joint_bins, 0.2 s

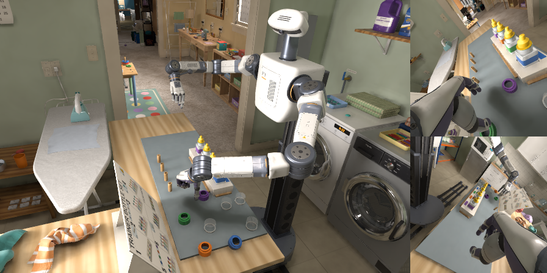R joints 33 71 -29 94 111 -88 -76, 450 -386 227, 0 0 -100, 0 100 0, 16, tips 15 25 124, 15 69 126, 6 43 74, -10 40 66, -22 39 59. L joints 61 47 -72 75 106 -61 -64, 583 229 118, 0 -1 -100, -18 98 -1, 64, tips 16 -7 124, 23 -86 126, 7 -87 125, -10 -40 66, -21 -39 59. Torso joints 829. Base. Camera 849 1027 866, -32 -80 -50, -94 35 4

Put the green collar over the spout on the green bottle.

128 128 128 128 128 128 128 41 128 128 128 128 128 128 128 128 128 128 128 128 128 128 128 127 113 134 83 135 116 95 170 128 128 128 128 128 128 128 128 128 128 128 128 128 128 128 128 128 128 128
